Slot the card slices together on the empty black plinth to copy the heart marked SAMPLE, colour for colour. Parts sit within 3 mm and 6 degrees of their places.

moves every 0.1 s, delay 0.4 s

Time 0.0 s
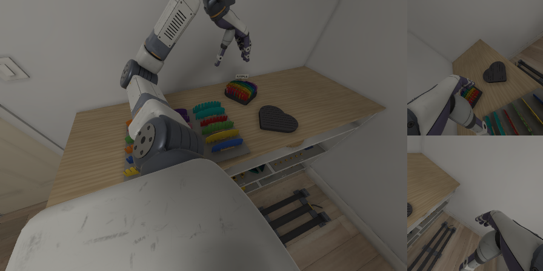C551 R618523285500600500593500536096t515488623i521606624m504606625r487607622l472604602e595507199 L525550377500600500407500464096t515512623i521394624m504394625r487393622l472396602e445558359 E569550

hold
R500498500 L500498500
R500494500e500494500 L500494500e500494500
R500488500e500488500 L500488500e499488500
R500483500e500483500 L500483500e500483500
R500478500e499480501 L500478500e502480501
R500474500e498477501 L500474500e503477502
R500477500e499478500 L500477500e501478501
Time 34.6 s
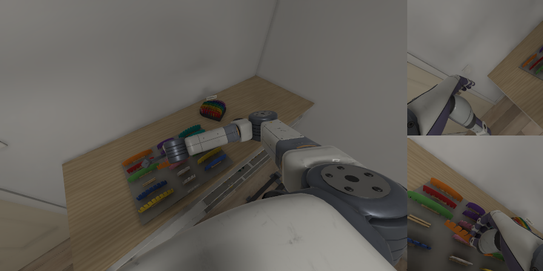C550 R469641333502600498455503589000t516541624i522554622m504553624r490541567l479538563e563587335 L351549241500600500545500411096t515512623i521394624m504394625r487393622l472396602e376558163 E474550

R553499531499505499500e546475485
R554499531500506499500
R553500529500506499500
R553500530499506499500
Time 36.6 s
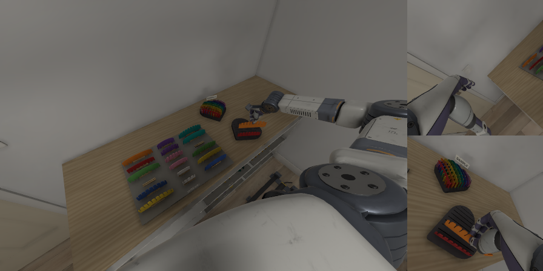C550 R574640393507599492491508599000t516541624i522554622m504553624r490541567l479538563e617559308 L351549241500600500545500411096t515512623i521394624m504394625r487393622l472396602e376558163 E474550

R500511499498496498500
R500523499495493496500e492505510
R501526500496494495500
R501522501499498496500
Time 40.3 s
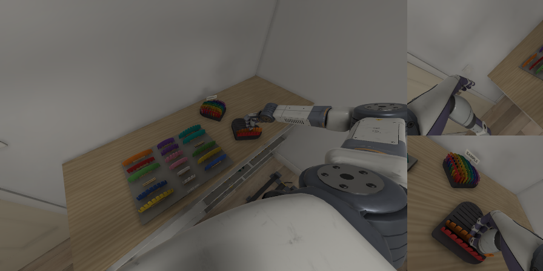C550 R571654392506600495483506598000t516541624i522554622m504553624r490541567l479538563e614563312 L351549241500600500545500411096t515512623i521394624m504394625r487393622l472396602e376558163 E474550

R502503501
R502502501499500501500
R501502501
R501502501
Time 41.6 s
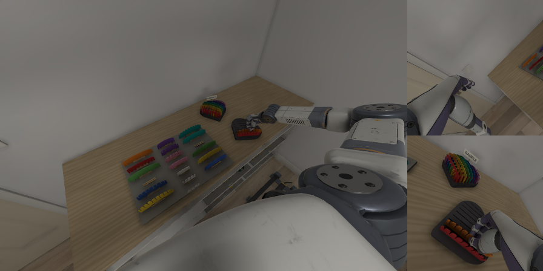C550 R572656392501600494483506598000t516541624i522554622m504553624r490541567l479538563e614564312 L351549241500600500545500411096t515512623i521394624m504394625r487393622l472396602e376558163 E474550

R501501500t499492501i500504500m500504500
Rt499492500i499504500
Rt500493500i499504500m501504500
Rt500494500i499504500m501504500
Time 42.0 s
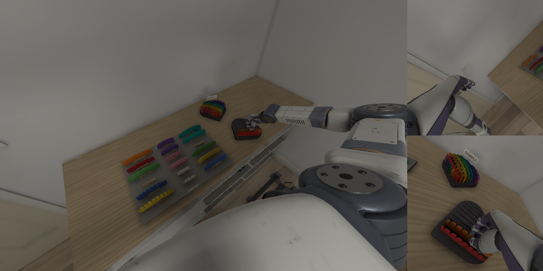C550 R572656392501600494483506598000t516541624i522554622m504553624r490541567l479538563e614564311 L351549241500600500545500411096t515512623i521394624m504394625r487393622l472396602e376558163 E474550

Rt500499501i500507502m500504500
Rt499501501i501508502m499505500
Rt499503501i501507502m499506501
Rt499504500m500506501
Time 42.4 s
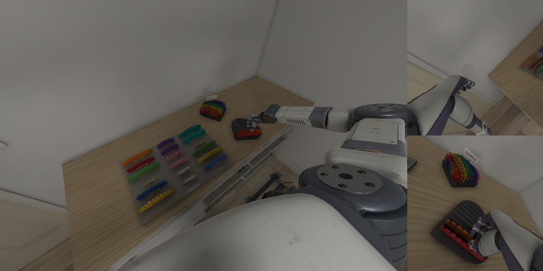C551 R573657392501600494483506598008t516534624i521558622m505557624r490541567l479538563e614564311 L351549241500600500545500411096t515512623i521394624m504394625r487393622l472396602e376558163 E474550

Rt500502500m500504501
Rt500500499i500500501
Rt500498500
Ri499499501
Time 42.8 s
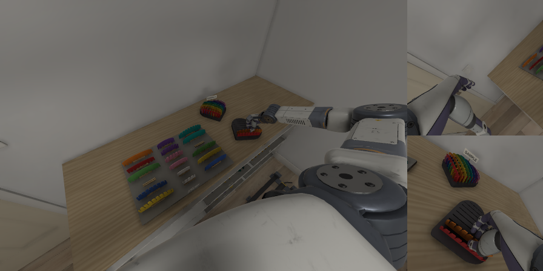C550 R573657392501600494483506598014t515535625i522566624m504563624r490541567l479538563e614564311 L351549241500600500545500411096t515512623i521394624m504394625r487393622l472396602e376558163 E474550

hold
R500499500
R500494500
R499487500
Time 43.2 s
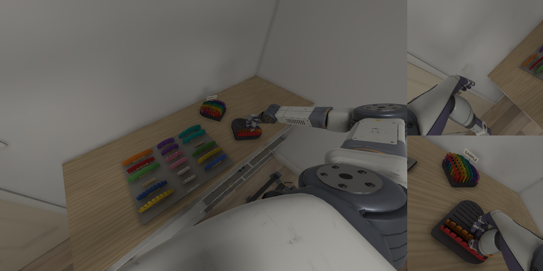C550 R573657392501600494483506598015t515536624i522567625m504565625r490541567l479538563e614564311 L351549241500600500545500411096t515512623i521394624m504394625r487393622l472396602e376558163 E474550

R491483493500499500500
R480484483500498500500
R468490473501497500500
R457496465501496500500
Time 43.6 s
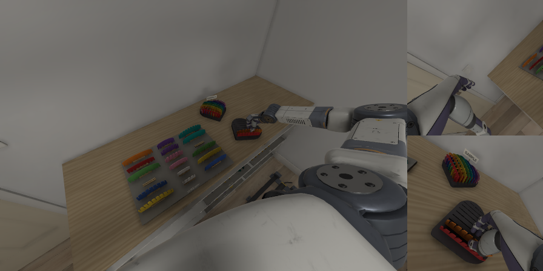C551 R573655392501600494483506598015t514535625i521566626m504565625r490541567l479538563e615563311 L351549241500600500545500411096t515512623i521394624m504394625r487393622l472396602e376558163 E474550

R452500461500495500500
R450501460500495500500
R450501459500495501500
R450500460500495501500
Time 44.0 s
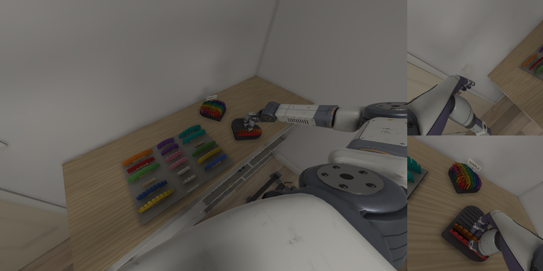C550 R562649384501600495479505598015t514535625i521566626m504565625r490541567l479538563e616561308 L351549241500600500545500411096t515512623i521394624m504394625r487393622l472396602e376558163 E474550

R451501460500495500500e486514514
R450501459500495500500
R450500460501495500500
R450501460500495500500
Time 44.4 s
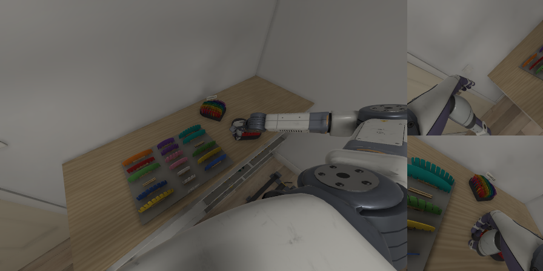C551 R541649366501600496472504596015t515535625i521566626m504565625r490541567l479538563e614565311 L351549241500600500545500411096t515512623i521394624m504394625r487393622l472396602e376558163 E474550

R451501460500495500500
R451501460501495500500e463529519
R450501460501495501500
R451500461500495500500
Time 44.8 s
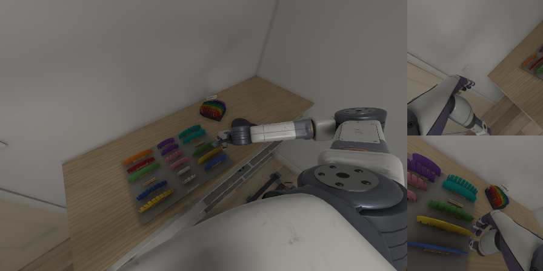C550 R519649348501600497465503594015t515535625i521566626m504565625r490541567l479538563e604575318 L351549241500600500545500411096t515512623i521394624m504394625r487393622l472396602e376558163 E474550

R452501460500495500500
R451501459501495500500e444530508
R451501459501495500500e440527504
R450500460501495500500e439526499
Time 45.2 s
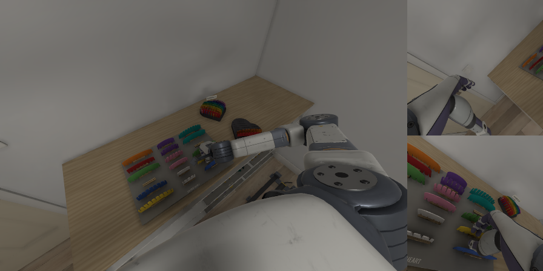C551 R495650329501600498457502590015t515535625i521566626m504565625r490541567l479538563e586589325 L351549241500600500545500411096t515512623i521394624m504394625r487393622l472396602e376558163 E474550

R450500460500495500500e440524494
R451501460500495500500e440520489
R455501463501495501500e445515486
R460500467501496501500e452511485
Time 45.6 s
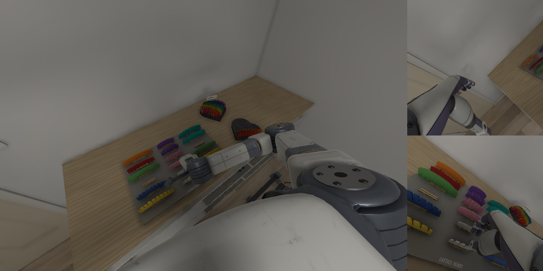C551 R476650313501600499452501587015t515535625i521566626m504565625r490541567l479538563e560602327 L351549241500600500545500411096t515512623i521394624m504394625r487393622l472396602e376558163 E474550

R469500474500497500500e463508487
R478500481500497500500e474505490
R488500490
hold
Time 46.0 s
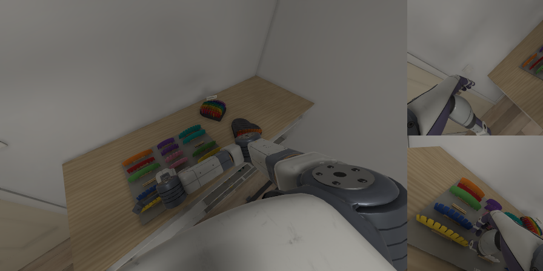C550 R455650297500600500445500584015t515535625i521566626m504565625r490541567l479538563e536608321 L351549241500600500545500411096t515512623i521394624m504394625r487393622l472396602e376558163 E474550

hold
hold
hold
R499506500
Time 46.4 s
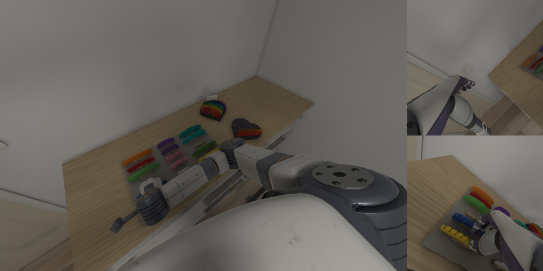C550 R447650290500600500443500582015t515535625i521566626m504565625r490541567l479538563e529610318 L351549241500600500545500411096t515512623i521394624m504394625r487393622l472396602e376558163 E474550

R499512500
R499512500
R500509501
R500506501
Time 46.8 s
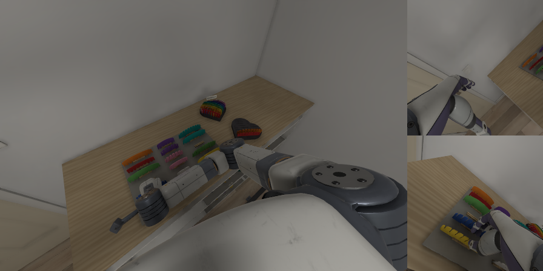C550 R447651290500600500443500582015t515535625i521566626m504565625r490541567l479538563e529610318 L351549241500600500545500411096t515512623i521394624m504394625r487393622l472396602e376558163 E474550

hold
hold
hold
Rt501508498i501496500m500496500
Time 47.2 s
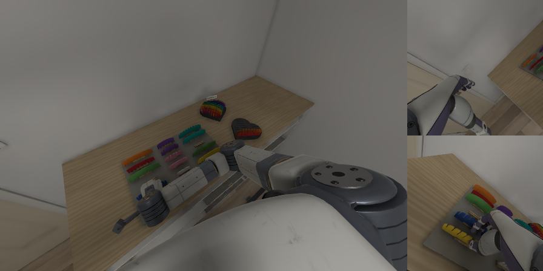C550 R447655290500600500443500582015t515535625i521566626m504565625r490541567l479538563e530611317 L351549241500600500545500411096t515512623i521394624m504394625r487393622l472396602e376558163 E474550

Ri501492498m500496501
Ri501491498m500496501
Ri500492497m500496500
Rt501504499i499493497m500494499
Rt501506499i499493498m500494499
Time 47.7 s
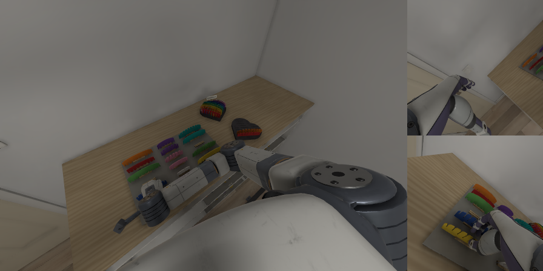C550 R447655290500600500443500582007t515540624i522563625m504563625r490541567l479538563e530611317 L351549241500600500545500411096t515512623i521394624m504394625r487393622l472396602e376558163 E474550

Rt502508498i499494498m500494498
Rt502509498m500495499
Rt502510497i499493497m501494498
Rt502511496i500492496m501493497
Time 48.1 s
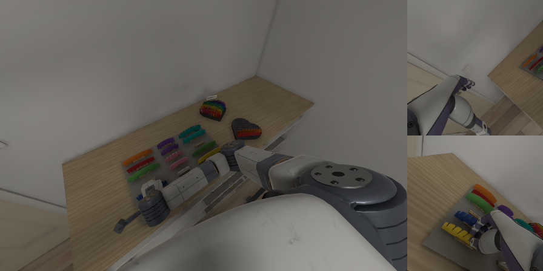C550 R447655290500600500443500582000t516542623i521556623m504557625r490541567l479538563e530611317 L351549241500600500545500411096t515512623i521394624m504394625r487393622l472396602e376558163 E474550

Rm501492496
Rt501509496
R500499500
R500492500
R500484501
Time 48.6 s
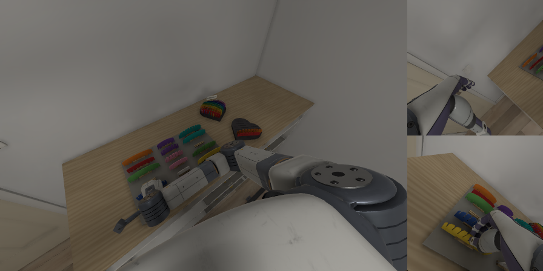C550 R447655290500600500443500582000t516542624i522554623m505554625r490541567l479538563e530611317 L351549241500600500545500411096t515512623i521394624m504394625r487393622l472396602e376558163 E474550

R501473502e495491507
R505464505499501500500e496487510
R520467516499503499500e513487515
R535477530500505499500e534488518
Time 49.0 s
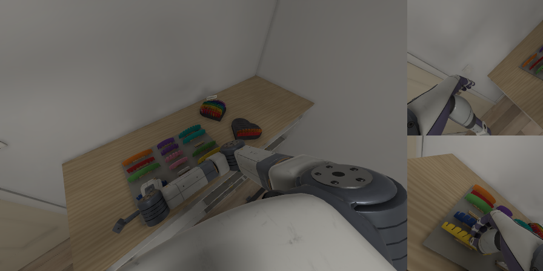C550 R447652290500600500443500582000t516541624i522554622m505553624r490541567l479538563e530610317 L351549241500600500545500411096t515512623i521394624m504394625r487393622l472396602e376558163 E474550

R545488538499506499500e550488518
R548497540499506499500e557486515
R548501540500506499500e561484511
R548501540499505499500e563480506
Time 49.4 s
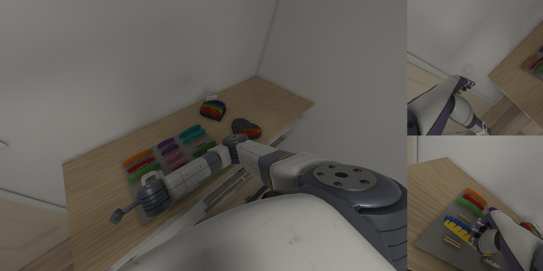C550 R455639298501600500446501584000t516541624i522554622m505553624r490541567l479538563e536605324 L351549241500600500545500411096t515512623i521394624m504394625r487393622l472396602e376558163 E474550

R547500540499505498500e562477502
R548500540500506498500e559475497
R548500540500506499500e557472493
R548501541499506499500e555470489
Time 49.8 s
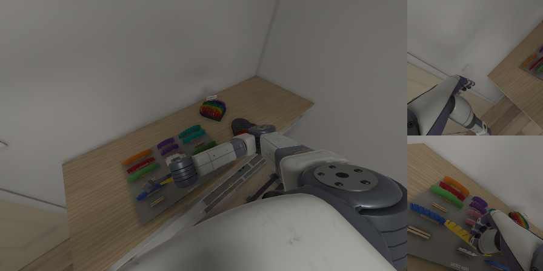C551 R479638317502600498455503589000t516541624i522554622m505553624r490541567l479538563e562598329 L351549241500600500545500411096t515512623i521394624m504394625r487393622l472396602e376558163 E474550

R548500541499506499500e550468486
R548500540500506499500
R547500540500505499500
R547500540499505499500
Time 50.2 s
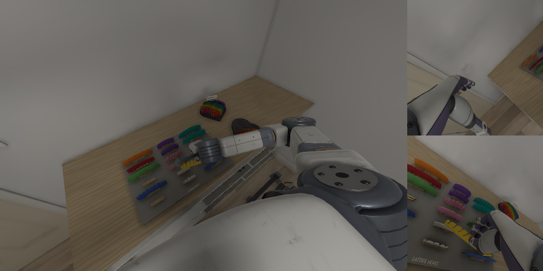C551 R497638332504600497462504592000t516541624i522554622m505553624r490541567l479538563e587586326 L351549241500600500545500411096t515512623i521394624m504394625r487393622l472396602e376558163 E474550

R549501541499506499500
R549501541500506499500
R549501541500506499500
R547500540500506499500
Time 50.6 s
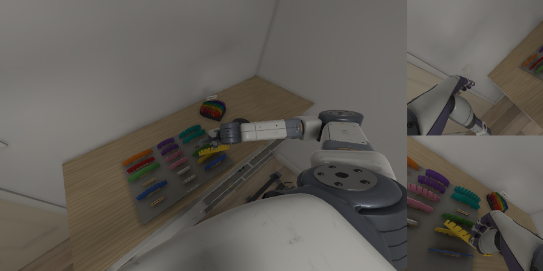C550 R518638350505600496469506595000t516541624i522554622m505553624r490541567l479538563e605573318 L351549241500600500545500411096t515512623i521394624m504394625r487393622l472396602e376558163 E474550

R548500540500506499500
R547500540500506499500
R548500541500506499500
R548500540500505499500
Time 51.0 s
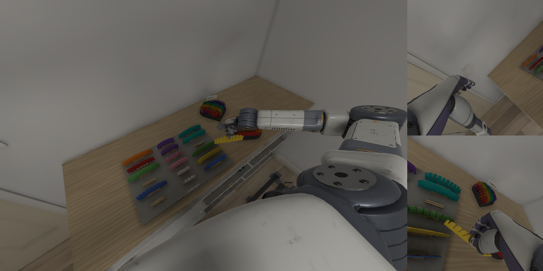C550 R539638368506600494478507597000t516541624i522554622m505553624r490541567l479538563e614564311 L351549241500600500545500411096t515512623i521394624m504394625r487393622l472396602e376558163 E474550

R544500536500505499500
R538500532500505499500
R528500524500503499500
R519500516500502499500e497500504
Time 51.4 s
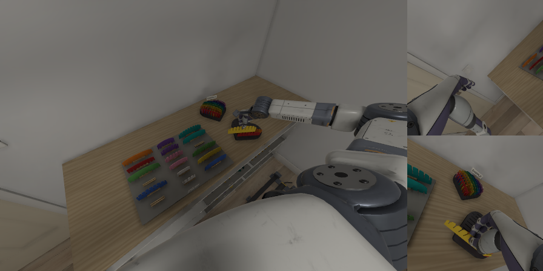C550 R560639385507600493486508599000t516541624i522554622m505553624r490541567l479538563e616561309 L351549241500600500545500411096t515512623i521394624m504394625r487393622l472396602e376558163 E474550

R509500508e498498503
hold
R500500500
hold
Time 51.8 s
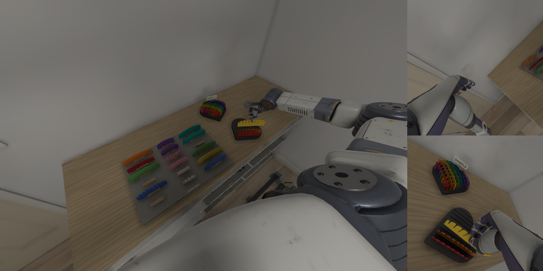C551 R573639396507599492492509599000t516541624i522554622m505553624r490541567l479538563e615562310 L351549241500600500545500410096t515512623i521394624m504394625r487393622l472396602e376558163 E474550

R500502500500499499500
R500512500497495497500
R501522500495492495500
R501526500496494495500
R501523501499498496500
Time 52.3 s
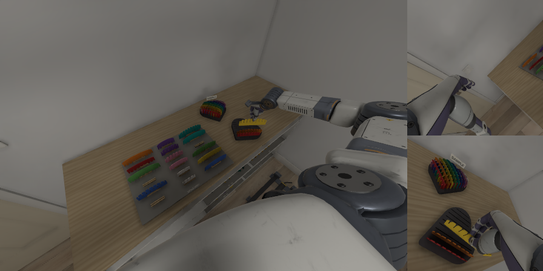C550 R574639397508599492492508599000t516541624i522554622m505553624r490541567l479538563e615562311 L351549241500600500545500411096t515512623i521394624m504394625r487393622l472396602e376558163 E474550

R500513500
R500503499500500499500
hold
R500500500
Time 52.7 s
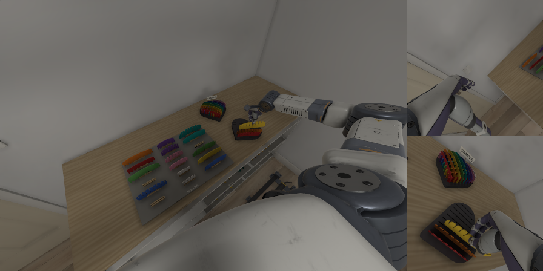C551 R575648397515598488484514598000t516541624i522554622m505553624r490541567l479538563e611566314 L351549241500600500545500411096t515512623i521394624m504394625r487393622l472396602e376558163 E474550

hold
R500503501
R500505501
R499504501
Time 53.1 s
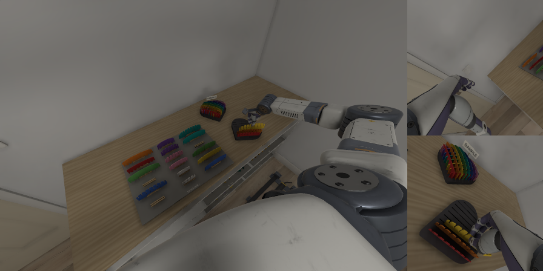C550 R575650397516598488485515598000t516541624i522554622m505553624r490541567l479538563e611567314 L351549241500600500545500411096t515512623i521394624m504394625r487393622l472396602e376558163 E474550

R497501501
R496500501
R496500501501500500500
R496501500502500500500
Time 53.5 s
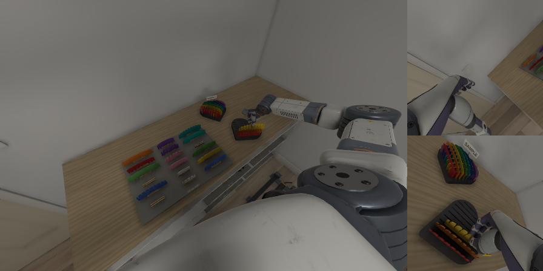C550 R575651397516598488485515598000t516541624i522554622m505553624r490541567l479538563e610567314 L351549241500600500545500411096t515512623i521394624m504394625r487393622l472396602e376558163 E474550

R496501500502500500500
R497500500502500501500
R496500500502499501500
R497500498503499501500
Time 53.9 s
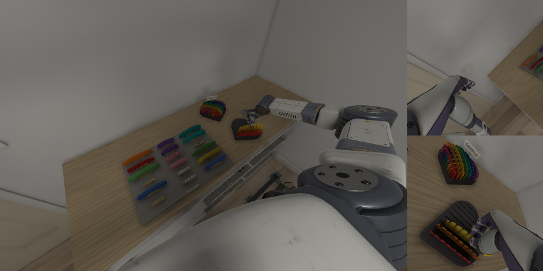C551 R573651398516598489485514598000t516541624i522554622m505553624r490541567l479538563e610568315 L351549241500600500545500411096t515512623i521394624m504394625r487393622l472396602e376558163 E474550

R497501496503500501500
R498502496502500502500
R497502498501500504500
R499503500500500505500
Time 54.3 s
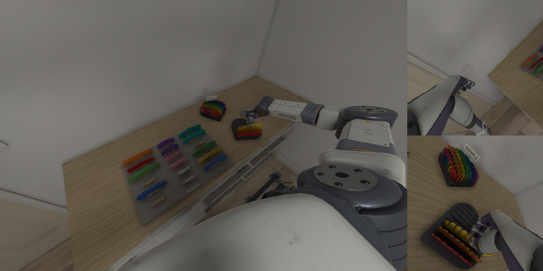C550 R571652398515599492484510598000t516541624i522554622m505553624r490541567l479538563e611568314 L351549241500600500545500411096t515512623i521394624m504394625r487393622l472396602e376558163 E474550

R501504500499500505500
R503505500499500505500
R503504500499500505500
R503504501500500505500
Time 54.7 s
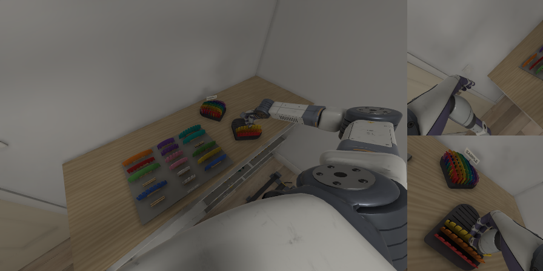C550 R570652397511599495483507598000t516541624i522554622m505553624r490541567l479538563e612568313 L351549241500600500545500411096t515512623i521394624m504394625r487393622l472396602e376558163 E474550

R502503501500500503500
R502503501499500501500
R502502501
R501502500
